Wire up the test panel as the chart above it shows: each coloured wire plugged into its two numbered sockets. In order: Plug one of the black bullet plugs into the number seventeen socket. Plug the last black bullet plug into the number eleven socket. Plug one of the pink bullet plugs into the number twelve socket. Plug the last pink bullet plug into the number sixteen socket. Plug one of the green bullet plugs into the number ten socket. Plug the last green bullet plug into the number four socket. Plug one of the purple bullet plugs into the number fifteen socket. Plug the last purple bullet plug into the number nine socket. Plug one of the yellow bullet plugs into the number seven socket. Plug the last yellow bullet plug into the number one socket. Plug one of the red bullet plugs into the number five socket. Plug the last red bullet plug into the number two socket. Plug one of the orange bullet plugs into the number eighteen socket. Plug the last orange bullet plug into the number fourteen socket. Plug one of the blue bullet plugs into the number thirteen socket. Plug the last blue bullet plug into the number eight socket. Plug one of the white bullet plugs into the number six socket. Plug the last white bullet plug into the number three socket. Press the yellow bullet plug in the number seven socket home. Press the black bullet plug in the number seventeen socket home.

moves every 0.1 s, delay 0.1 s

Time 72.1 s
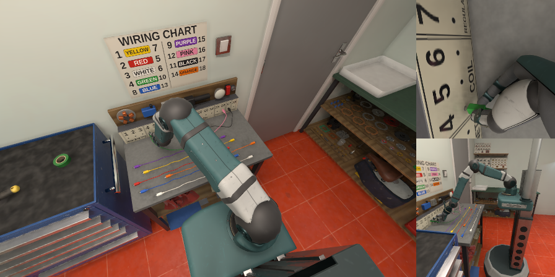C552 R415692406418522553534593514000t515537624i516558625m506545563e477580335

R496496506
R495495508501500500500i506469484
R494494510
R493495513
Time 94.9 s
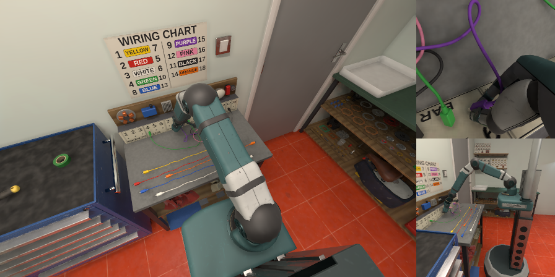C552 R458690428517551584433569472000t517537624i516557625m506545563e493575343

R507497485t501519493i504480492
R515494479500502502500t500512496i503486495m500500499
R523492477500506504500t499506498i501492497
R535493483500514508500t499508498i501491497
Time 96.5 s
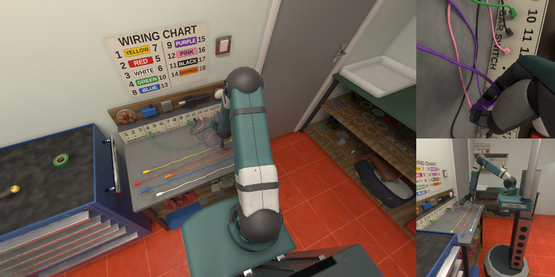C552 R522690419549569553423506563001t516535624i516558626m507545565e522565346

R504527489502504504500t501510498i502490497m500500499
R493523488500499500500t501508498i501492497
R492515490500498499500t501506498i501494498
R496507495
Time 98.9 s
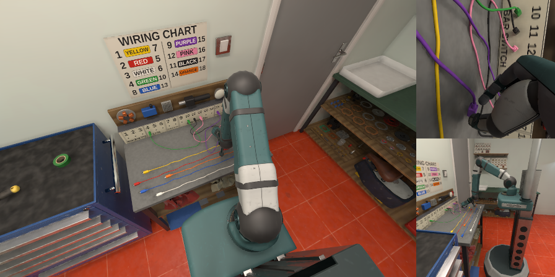C552 R522698411546573551426500567007t515531624i516563626m507542572e523569349

hold
R500501500500500500500m500501501
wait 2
Rt500505500i500495500
hold
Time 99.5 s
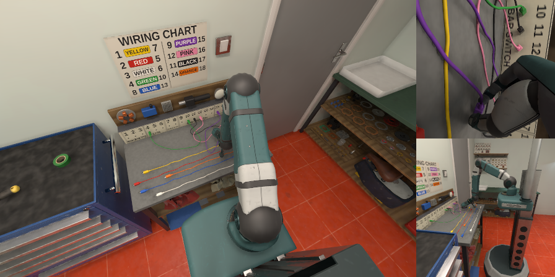C552 R522699411546572551426500567008t515531624i516563626m506543574e523572351

Ri500494500
Rt500504500i501494500
Rt500503499i501495498
Rt501510497i502489496m500500498
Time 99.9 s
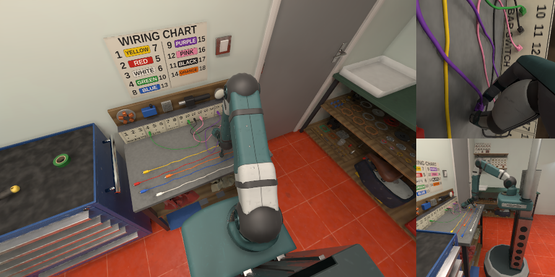C552 R522699411546572551426500567002t515534625i516559626m506544574e523572351

Rt502517494i503484493m500500497
Rt502518493i503483493
Rt502518493i503483493m500500497
Rm500500497
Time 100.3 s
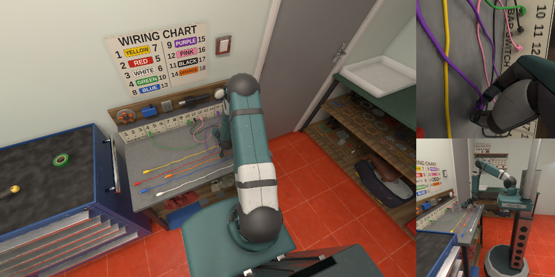C552 R522699411546572551426500567000t515536624i517557625m506544572e523572350

Rt502517494m500500497
Ri502482493m500500497
hold
Rm500500497
hold
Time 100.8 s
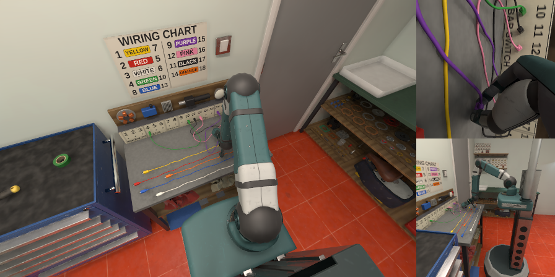C552 R522699411546572551426500567000t515536624i517557626m506544567e523572351

R500502500m500500497
R500502499
R500503499
Rt503517494m500501498
R500502500
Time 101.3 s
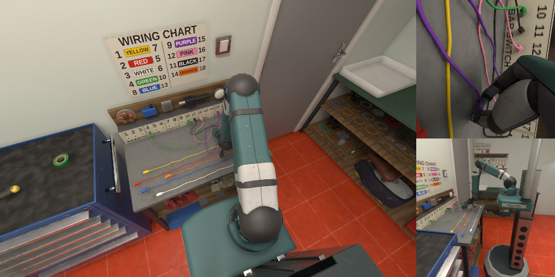C552 R522700411546572551426500567000t515536624i517557626m506544564e523573351

hold
hold
R500494500
R499485500500499499500
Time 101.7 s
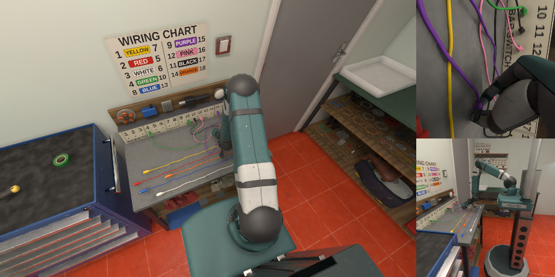C552 R522700411546572551426500567000t515536624i517557626m506545563e523573351

R492477500499495496500
R482474499498490492500
R467478498497481485500
R454485498497474479500
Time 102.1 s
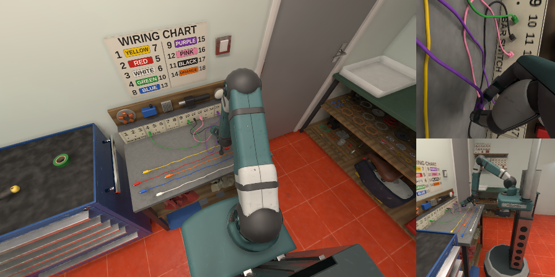C552 R518692411547570554421505562000t516536624i517557626m506545562e521565346

R448490498498470477500
R447493498498469477500
R446495497499469477500
R446496498499469478500
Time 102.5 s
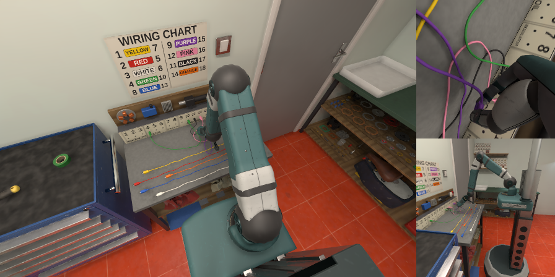C552 R499687411542558570410535526000t516536624i517557626m506545562e511560341

R445497499500468478500
R446499501501469479500
R450506506501473483500
R458512511501479487500
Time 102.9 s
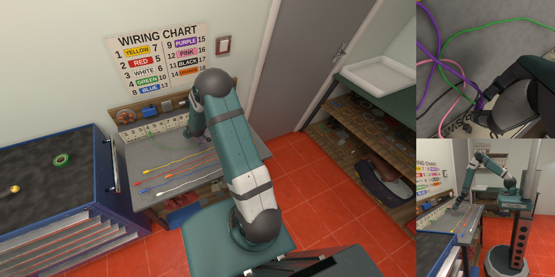C552 R476685412523547585423562486000t516536624i517557626m506545562e501561337

R472517515501488492500
R484517515
R493511509t504517494
hold
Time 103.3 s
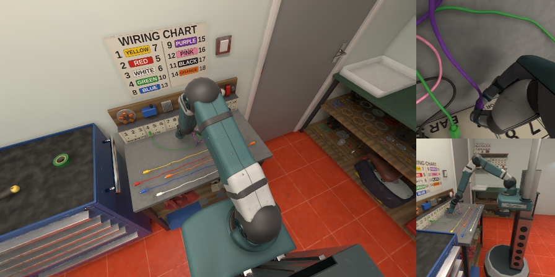C552 R464691418512544589436572473000t516536624i517557626m506545562e495569341

hold
R500499499500500500500
R500500500
hold
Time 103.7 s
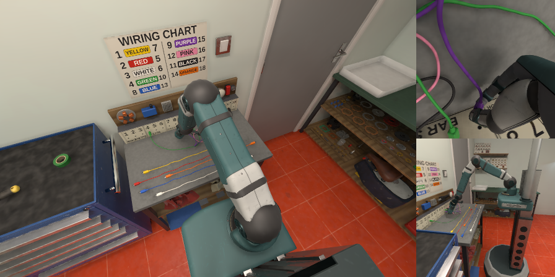C552 R463692419512544589435571473000t517536624i517557626m506545562e494570341

hold
R499500502504497499500
R498501504507493498500
R497502505509491497500
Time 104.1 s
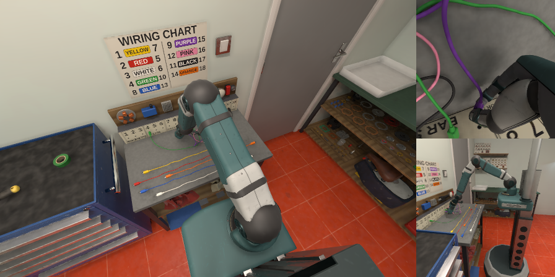C552 R463692419510542590436572473000t517536624i517557626m506545562e494571341

R497502505509492497500
R499501503507495498500
R500501501
hold
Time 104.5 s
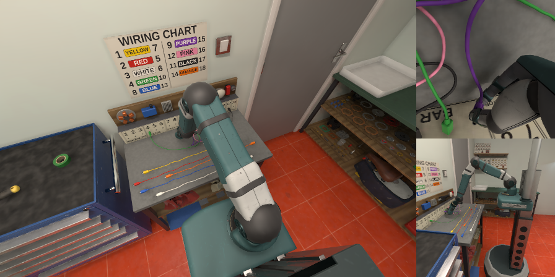C552 R461692421502531595442578476000t517536624i517557626m506545562e494573342

hold
hold
hold
R500500500500499499500
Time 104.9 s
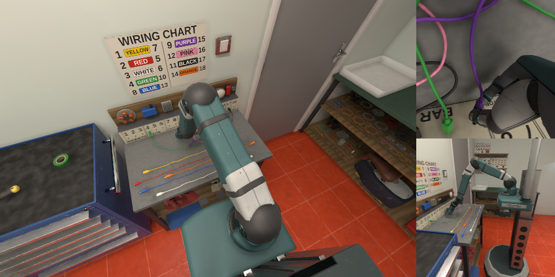C552 R461692421502531595442578476000t517536624i517557626m506545562e494574343

R500500501501498499500
R499500504501499499500
R498500506
R498499506
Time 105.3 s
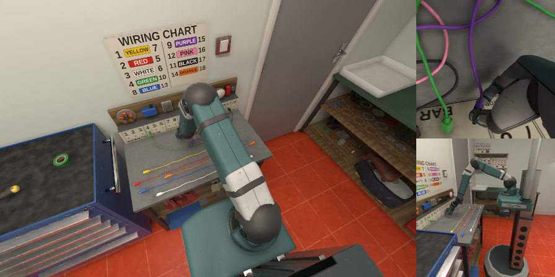C552 R461692422501530595443579476000t517536624i517557626m506545562e494574343

R498499505
R498500504
R498500504
Rt500517494
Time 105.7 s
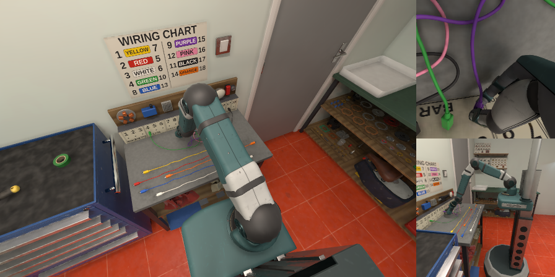C552 R460692424501530595443579476000t518536624i517557626m506545562e493575343

hold
hold
R499499503501499499500t501525489i504474487m500500501
R499497505t502529486i505470484
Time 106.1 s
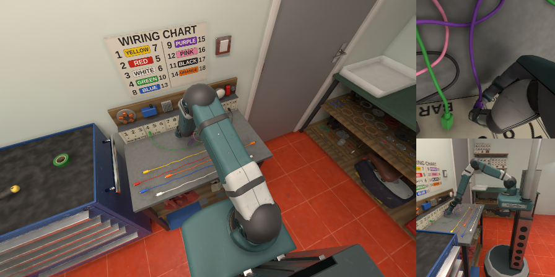C552 R460692424501530595443579476000t518536624i517557626m506545562e493575343

R499497506t502530486
R499497506
R498497508t501529487m500500499
R497496511
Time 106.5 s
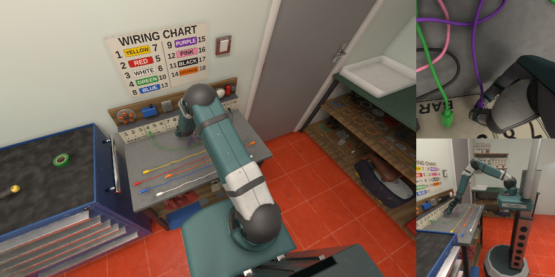C552 R460692425501530596445580476000t518537624i516557625m506545563e494575344

R496496514
R495497516
hold
R496497512
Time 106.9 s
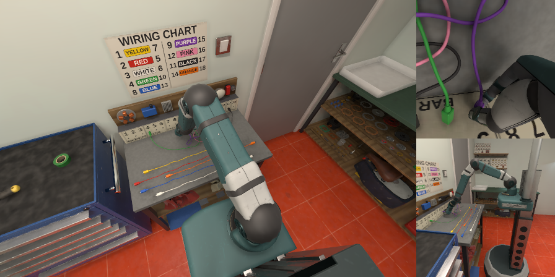C552 R459692427501530595445580475000t519537624i516557625m506545562e493576344

hold
hold
R498498507t500522490i505476489
R499499503t500508497i502491497
R500500501t500499500i500501500
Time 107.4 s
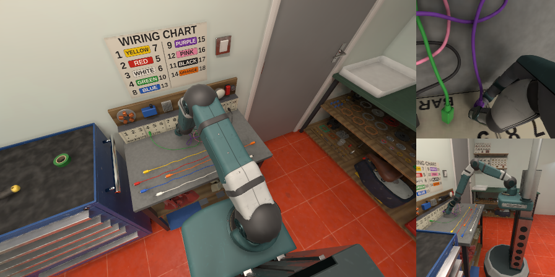C552 R459691427501530595445580475000t519537624i516558625m506545562e493576344

R500499498t500497500i500503500
R501493489501499500500t500495500i499504500
R504486479500500501500
R517483474496510508500
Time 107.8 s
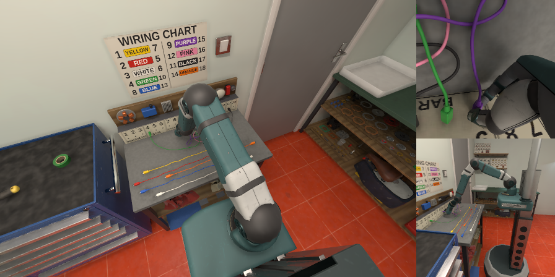C552 R460690423500529596445580476005t519533624i515562626m506545562e494572341

R531486477491521515500m500500502
R539490483488529520500t498499501i500501500m500497504
R542493489487533522500t497499501m500500505
R543495492488535523500m500498506
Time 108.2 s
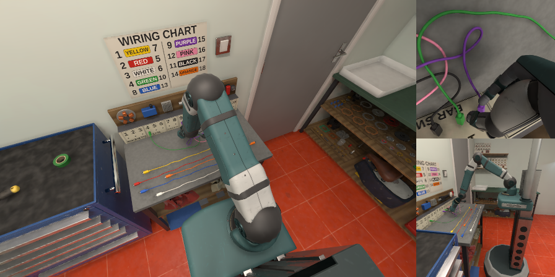C552 R470685415517540590426565484007t519531624i515563626m506544564e498564338

R544496493489535523500t498499500m500501508
R544496494490535523500t498500500m500500506
R545497495490535523500
R546498496491536523500t499500500m500500502
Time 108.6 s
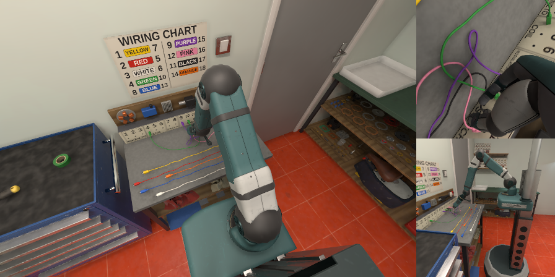C552 R489684410539563567409537519008t516530625i515564626m507543572e507558337

R548500495492536522500
R551503495494536522500
R554507494495536521500
R556512493496535519500
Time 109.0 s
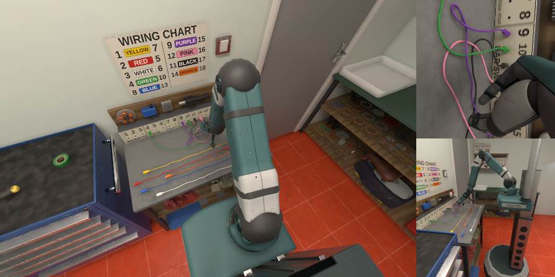C552 R508685407542583537422512562008t515530625i515564626m507543574e517555338

R557516492497531516500
R548518493499523510500
R536517495500514505500
R520510497500506501500
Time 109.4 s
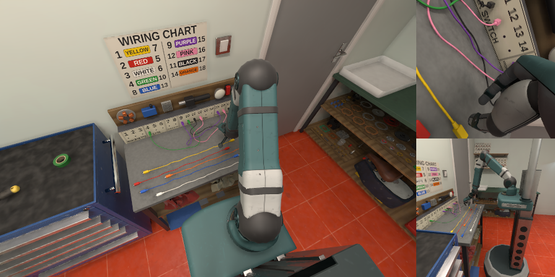C552 R529691403533593516454500589008t515530625i515564626m507543574e528558341

R509503499
hold
R501500500500500500500
hold
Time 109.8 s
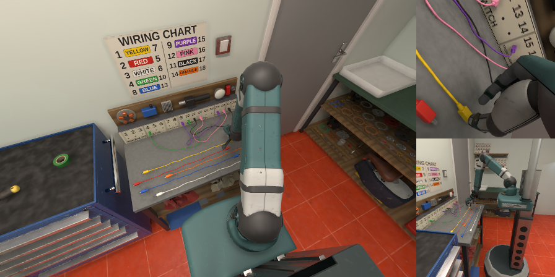C552 R534694402533593515459500591008t515530625i515564626m507543574e531559343

hold
R501508499
R501516498
R501517498
R500512499
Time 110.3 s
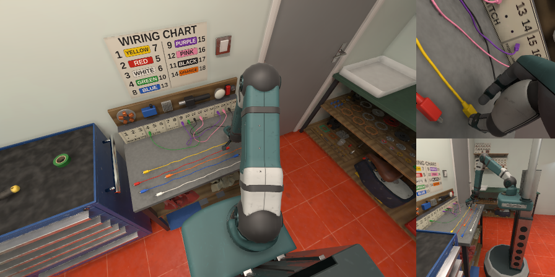C552 R534697401533593514460500591008t515530625i515564626m507543574e532562345

R500506500
R500503500
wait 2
R500502500t500506500i500494500
R500501500
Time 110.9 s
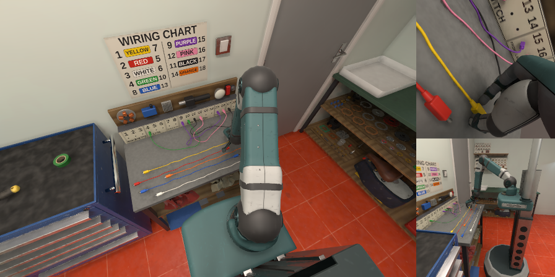C552 R534700401533593515460500591008t515530625i515563626m507543574e532564346

Ri501494500
Rt500506500i501492500
Rt501503499i501494498
Rt501510496i502488495m500500498
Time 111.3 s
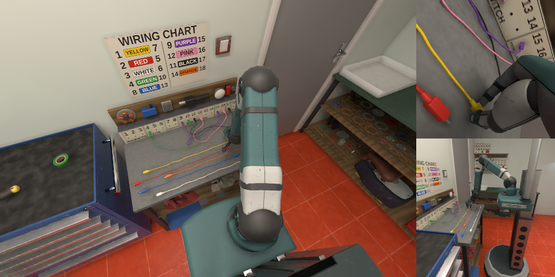C552 R534700402533593515460500591001t515535625i515560627m507543574e532564346

Rt502517493i503482492m500500497
R501500499t502519492i503481492
R500493499t502518493m500500497
R498484499499499499500t502515495i503484494m500500497
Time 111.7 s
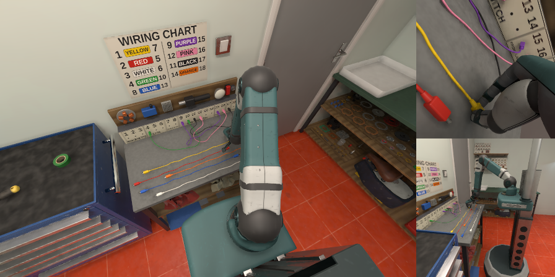C552 R534700401533593515460500591000t515536624i516558625m507543572e532564346

R489473499497493496500t501509497i502490496m500500497
R477465500495485492500t501508498i501492497m500500497
R463462499493476488500i501491497m500500497
R452462499491469485500m500500497
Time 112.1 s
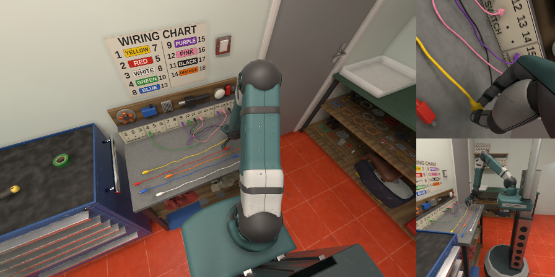C552 R530690401536592515450506586000t515536624i516558625m507543568e529556340

R445465499490465484500t502511496i502489496m500500497
R441469498490464484500t502513496i502487496m500500497
R438477498492465486500t502515495i503485495m500501498
R435485499493465487500t502516494i503483494m500501498
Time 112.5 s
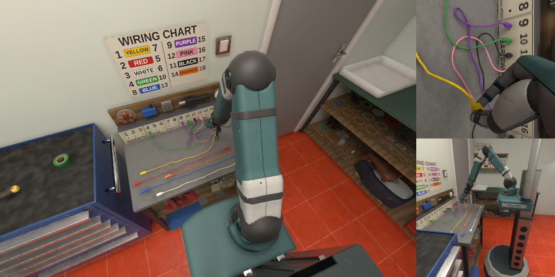C552 R510675401547585523420530553000t515536624i516558625m507544565e519547329

R433495499494467489500t502518493i503482492
R432503499495470490500m500501499
R433511500496473492500
R434516500497476493500i503482493
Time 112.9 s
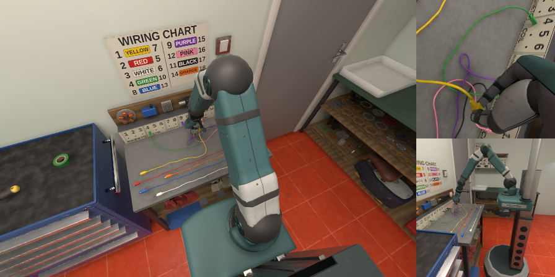C552 R480672402546579541413549504000t515537624i516558625m507545563e504551329

R436520501498478494500
R438522503498479495500
R444525508498483495500
R453527512499487497500
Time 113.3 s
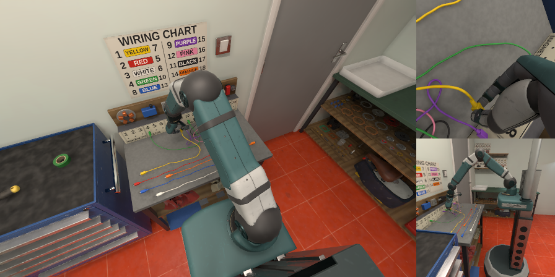C552 R457679404539577550419555478000t515537624i516558626m507545563e493561333

R469526516500493499500
R484521517
R494512511
hold
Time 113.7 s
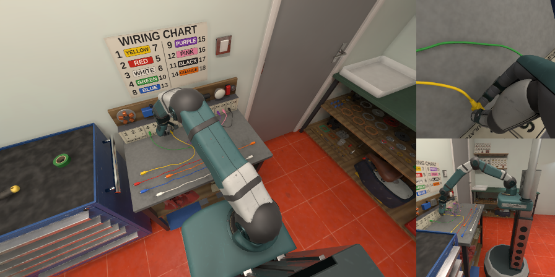C552 R443690411536577553425557468000t515537624i516558626m507545563e484577339

Rt503514495i503484494
Rt502509498i502489497
R500500502t502507498i502491497
R498500506500500500500i501491497
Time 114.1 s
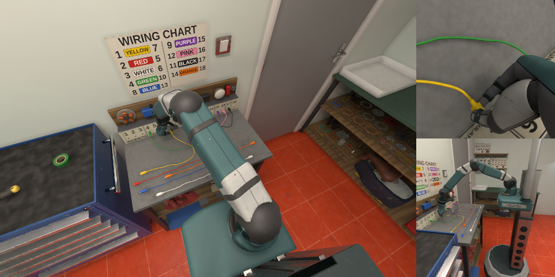C552 R443691411536577554424557469000t515537624i516558626m507545563e484577339

R497499510
R497499511
R497500510
R497500507
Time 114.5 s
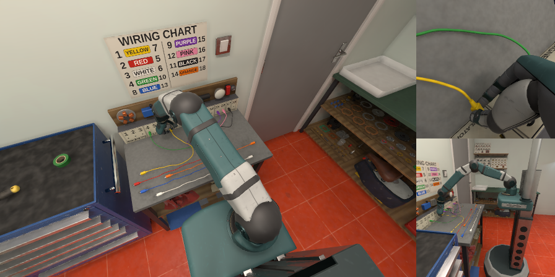C552 R442690414536576554424557469001t515535624i516558626m507545563e484580340

R498500505
R499499504500500500500
R499500503501500500500
R500501502505497502500
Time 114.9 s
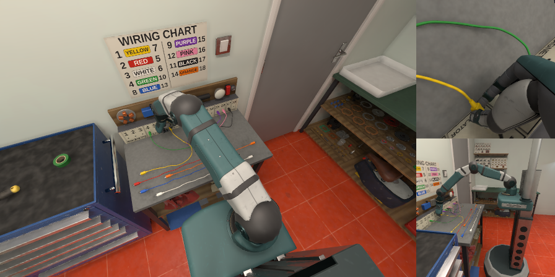C552 R441690417536576554425558469001t515536624i516558626m507545563e484582341

R500501500509493504500t501511497i502490497
R501500499511491504500t501513496i502488496
R501501499512491504500t500514495i502487495
R501501499512491504500t500515494i502484494
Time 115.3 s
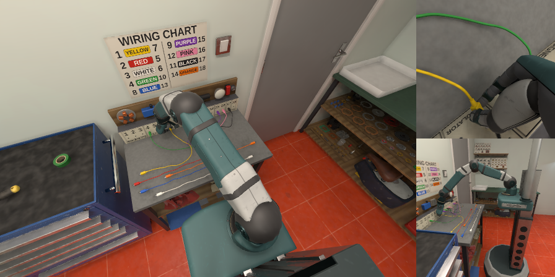C552 R441691417528572564425558468001t516536624i516558626m507545563e484579340

R501501499513491503500t501517494i503482493
R501501500513491502500t501518493
R501501500512491502500
R501500500508494501500
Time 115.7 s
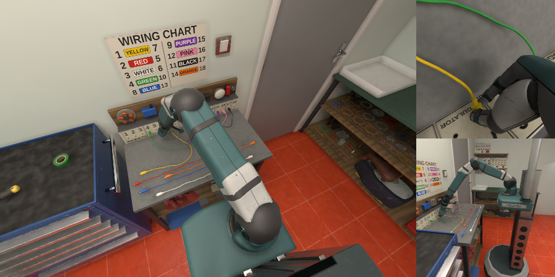C552 R441691417516560578426560469000t516536624i516558626m507545563e485575338

hold
hold
hold
R498499502t502526489i504474488
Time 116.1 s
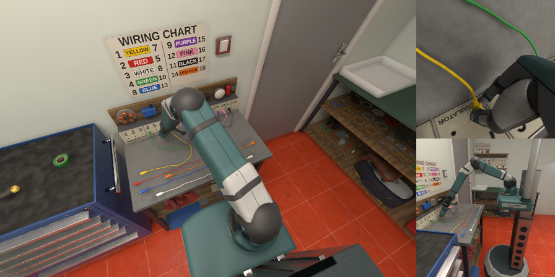C552 R441691417512555583428562470000t516537624i516558626m507545563e486574338

R498499504t503530486i505470484
R498498505
R498498505i505470484
R498498507
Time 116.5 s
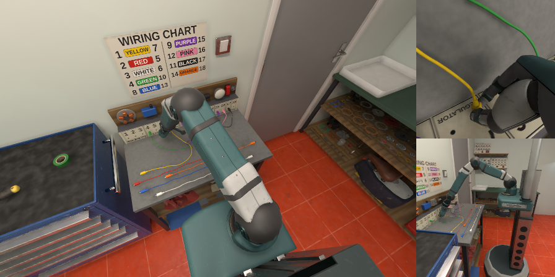C552 R441691417512555583428562470000t516537624i517557625m507545563e485575338

R497498510
R496497513
R495497515
hold
